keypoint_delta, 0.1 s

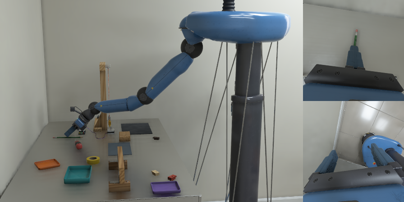R 592 592 2500, 1 100 5, 59 4 -81, 94. L -492 605 2116, -73 68 -2, -2 0 100, 0. Base. Camera 1430, 0 19 98, 100 1 0

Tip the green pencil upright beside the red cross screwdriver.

R500500500 L500501500499500505500500496 B500500500
